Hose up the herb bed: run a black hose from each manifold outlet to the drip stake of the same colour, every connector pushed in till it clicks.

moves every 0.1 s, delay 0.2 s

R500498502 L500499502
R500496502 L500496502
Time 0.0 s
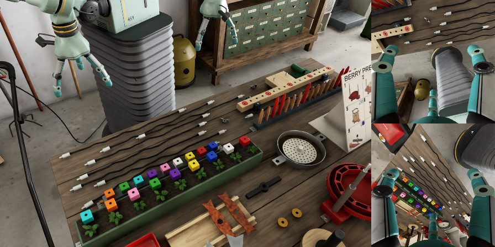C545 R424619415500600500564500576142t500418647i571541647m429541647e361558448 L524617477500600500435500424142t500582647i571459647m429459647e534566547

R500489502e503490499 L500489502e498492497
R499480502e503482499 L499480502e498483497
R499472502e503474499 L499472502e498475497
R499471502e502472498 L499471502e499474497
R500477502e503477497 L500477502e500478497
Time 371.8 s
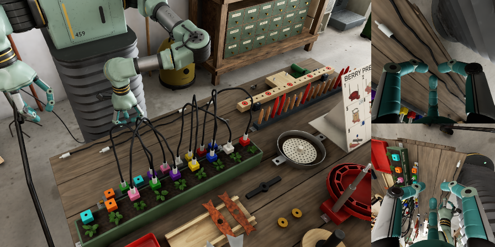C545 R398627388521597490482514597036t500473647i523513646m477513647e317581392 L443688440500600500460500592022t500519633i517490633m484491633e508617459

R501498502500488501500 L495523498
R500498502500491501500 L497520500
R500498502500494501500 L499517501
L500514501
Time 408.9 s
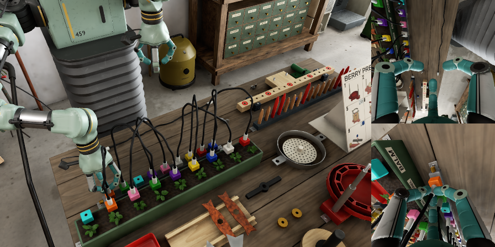C545 R440683364518596477534516593007t500487643i508505643m489506643e360616384 L477619434499600500409500541041t500529633i524486632m475485633e528571481

R498516501
hold
R498512501
hold
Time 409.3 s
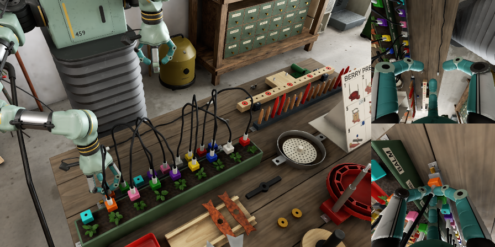C545 R440685364518596477534516593007t500487644i508505643m489506643e360617385 L477619434499600500409499541041t500529633i524486632m475485633e528572481

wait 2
R498511501
R498509501
R498507501
R498504501
R499501501
R499499501
R499498501
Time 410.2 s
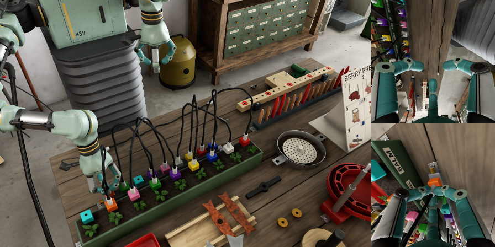C545 R440685364517596477534516593007t500487643i508505643m489506643e361617384 L477619434499600500409499541041t500529633i524486632m475485633e528572481

R499497501
hold
hold
hold
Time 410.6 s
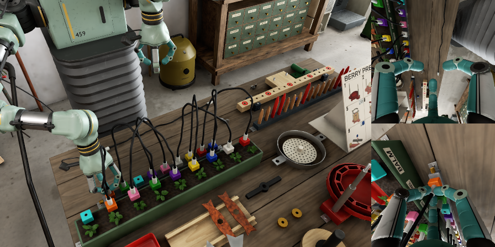C545 R440684364517596478534516593007t500487644i508505643m489506643e361616384 L477619434499600500409499541041t500529633i524486632m475485633e528571482

hold
Rt500522487i475485479m528484478
Rt500509495i489493491m514492491
Rt500494501i506503501m497502500
Rt500489503i513507504m490506503
Rt500488503i515508504m489506503
Rt500493502i510505503m490506503
Ri504502501m493504502
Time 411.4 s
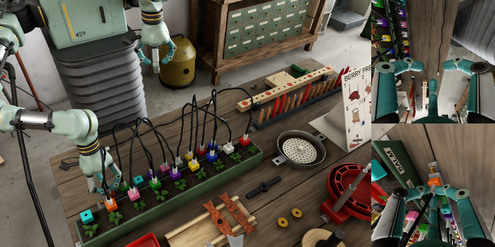C545 R440684364517596477534516593022t500479646i515509645m484509645e360616384 L477619434499600500409499541041t500529633i524486632m475485633e528571482

Rt500501500m495503501
Rt500501500i499500500
Rm499501500
R500498502m501500500
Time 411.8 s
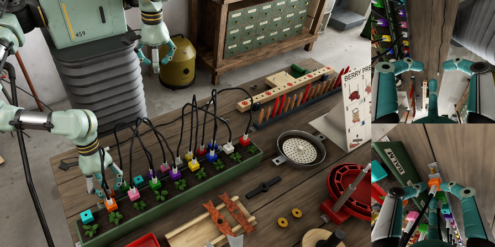C545 R440684363517596477534516593036t500475647i522513647m475514647e360616384 L477619434499600500409499541041t500529633i524486632m475485633e528571482

hold
Rm502500500
Rm502500500
R500497501m502500499 L500500502t500494500i497502500m503502500
R499493502m502499499 L501503504500502500500t500493500i496503500m504503500
R498486503t500498500i502501500m500501499 L502508508500505500500m504503500
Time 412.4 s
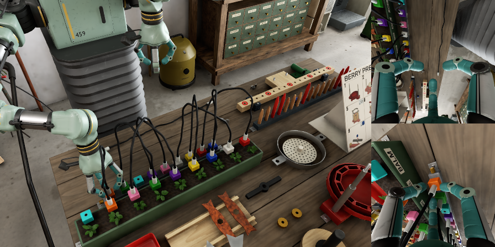C545 R440684364517596477534516593034t500476647i521513647m477513647e360616384 L477619434499600500409499541041t500529633i524486632m475486633e528571482

R494477508 L505514513500509500500t500497500i496502500m504503500
R488469514 L507520518500512500500t500498500i496502500m504502500
R481465524 L509524521500515500500t500498500i496502500m504502500
R474462532e475475496 L509526522500516500500t500500499i498501499m502501499
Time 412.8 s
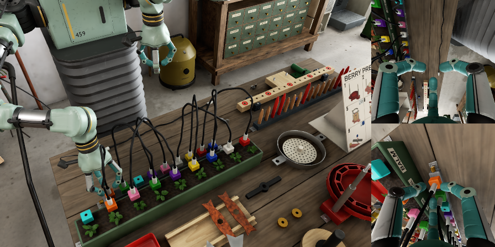C545 R440681364517596477534516593035t500474647i522513647m478513646e360614384 L478621435499600500410499544030t500522633i520488632m480489633e529573483

R468461538m499500501 L509526522500516500500t500498498i496503497m505503497
R465459541 L509526522500516500500t500500499i499501500m501501500
R463457542m500499500 L509526522500516500500t500498499i496502499m504502499
R462454541500499500500 L509526522500516500500t500499501i501499502m499499502
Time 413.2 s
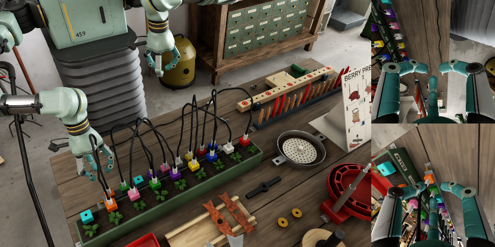C545 R431669374517596477534516593037t500474647i523514647m477514647e350605383 L481630443500600500420499560021t500520632i516491631m485491631e534579490

R460452534500494501500 L510526522500516500500t500498500i498501499m502501499
R459449525501489502500 L510526522500516500500t500500501i502499501m498499501
R458447514501482503500 L509526522500516500500
R457445506501478503500 L509526522500516500500
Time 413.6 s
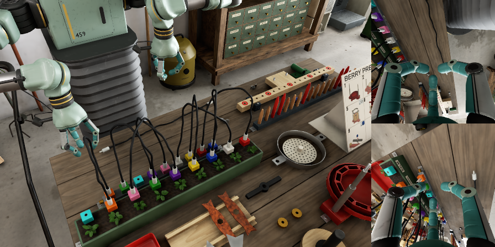C545 R420655386518596477532516593037t500474647i523514647m477513647e339597384 L484639449499600500432499573018t500518632i515492631m486492632e537583496

R457444501501476503500 L508524520500515500500
R458446500501475503500 L508521518500513500500
R464452500501478502500 L506515513500510500500
R471463500501483502500 L504509509
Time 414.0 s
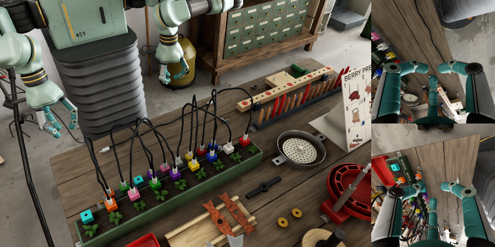C545 R406638388519596482510516598037t500474647i523514647m477513647e324587389 L487647455499600500445499584021t500519632i516491632m484491632e540587503

R482476500501489501500
hold
hold
hold
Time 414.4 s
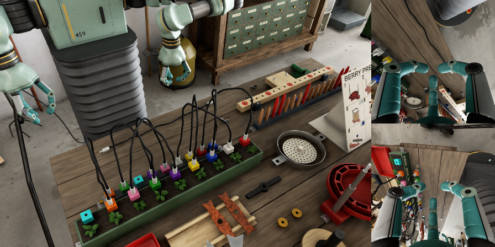C545 R398627387521597487491516598037t500474647i523514647m477513647e316583393 L488650458499600500451499587021t500519632i516491632m484491632e541589505

hold
hold
B500496500
B500485501
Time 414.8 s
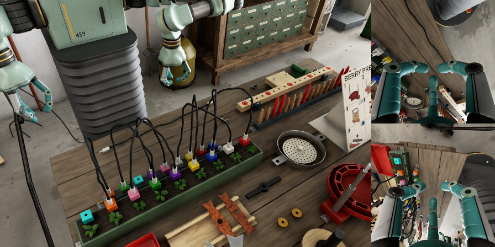C545 R397627387520597487490515598037t500474647i523514647m477513647e316583393 L489650458499600501451499587021t500519632i516491632m484491632e541589505

R499499501 B500473502
R495500499500500500500 L495498499500500499500 B501470503
B501479502
hold
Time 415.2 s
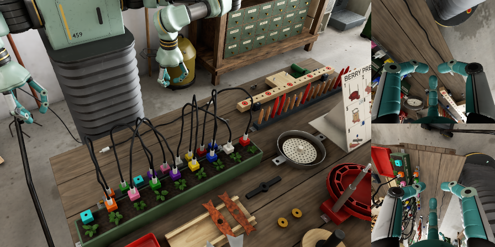C545 R391626384520597487490515598037t500474647i523514647m477513647e309583388 L482650454499600500450499587021t500519632i516491632m484491632e534588501

hold
L509501507
hold
hold
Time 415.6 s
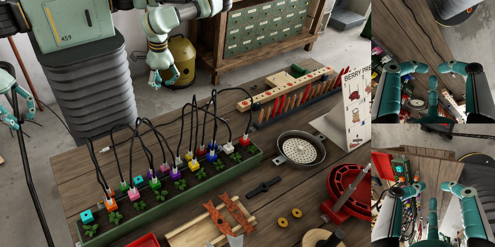C545 R390626382520597487489515598037t500474647i523514647m477513647e309582386 L481650453500600500450500587021t500519632i516491632m484491632e532589501

hold
hold
R499499500
hold
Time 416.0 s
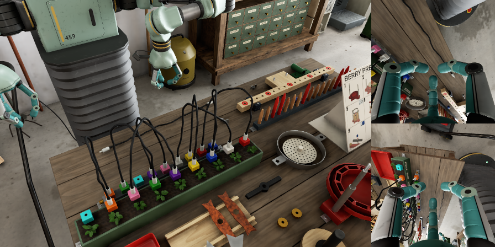C545 R389627382520597487489515598037t500474647i523514647m477513647e308582387 L480650453500600500450500587021t500519632i516491632m484491632e532588500

hold
hold
hold
hold
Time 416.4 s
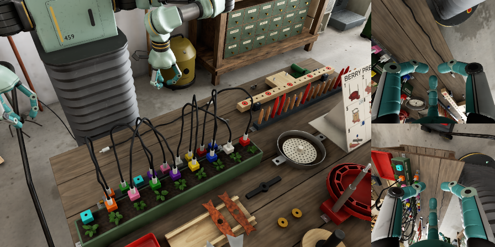C545 R390626382520597487489515598037t500474647i523514647m477513647e308582387 L480650453500600500450500587021t500519632i516491632m484491632e532588500

L499506501
L499515501
L499529501
L499540500
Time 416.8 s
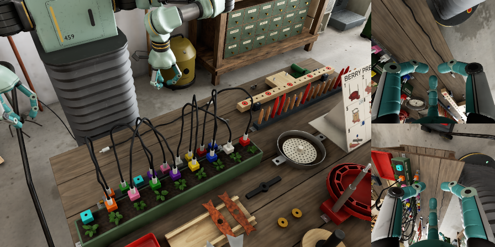C545 R389627382520597487489515598037t500474647i523514647m477513647e308582387 L480652453500600500450500587021t500519632i516491632m484491632e532589500

L499548500
L499552500
L498552500499501500500
L498551500
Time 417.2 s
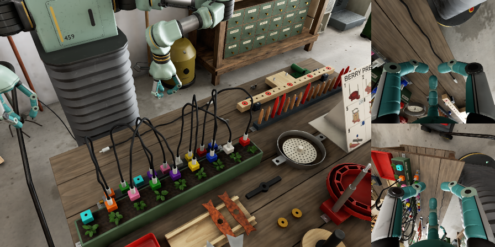C545 R389627382520597487489515598037t500474647i523514647m477513647e308582387 L480666453500600501450499587021t500519632i516491632m484491632e532598499

L498543501
L499533501
L499519501
hold
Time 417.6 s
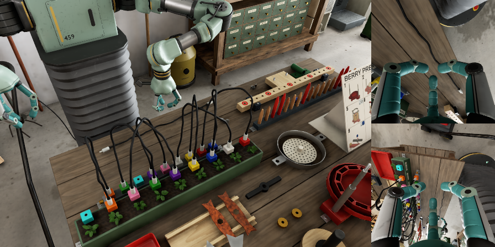C545 R389627382520597487489515598037t500474647i523514647m477513647e308582387 L479680453500600500451500587021t500519632i516491632m484491632e531606498

hold
L500500501
hold
hold
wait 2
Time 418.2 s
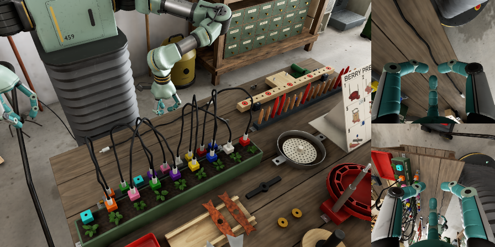C545 R389627382520597487489515598037t500474647i523514647m477513647e308582387 L479683452500600500451500587021t500519632i516491632m484491632e530608498

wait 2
R500499501500498500500 L498503499
R500499501500496500500 L494509497500501500500
R500499501500492501500 L489518494
R500499501500489501500 L485525492500502500500
R500498501500487502500 L483529491500502499500
R500498501500486502500 L484529491
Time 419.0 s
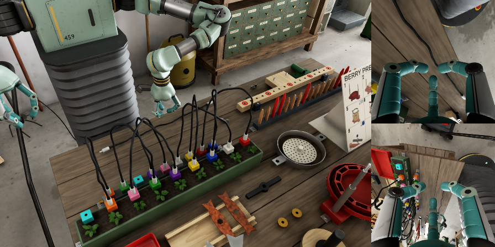C545 R389627382520597488485515598037t500474647i523514647m477513647e308582387 L478686451500600500452500587021t500519632i516491632m484491632e529611495

R499498501500487502500 L488527493
R499499501501488501500 L492523496500501500500
R500499501501491501500 L496520499
L498517501
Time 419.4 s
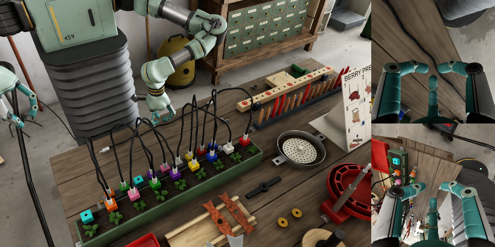C545 R389627382520598491470515594037t500474647i523514647m477513647e308582387 L473695448501600500453500588021t500519632i516491632m484491632e525617490

L499514501
L500510501
L500506501
hold
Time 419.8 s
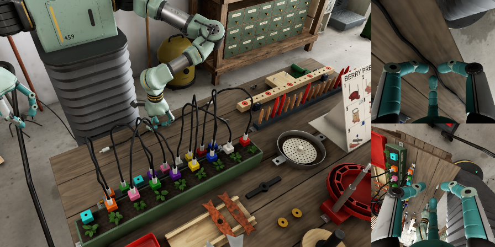C545 R389627382520598493464513592037t500474647i523514647m477513647e309582387 L472701448500600500454500589021t500519632i516491632m484491632e524620489

hold
Lt500495501i496502501m504502501
hold
hold
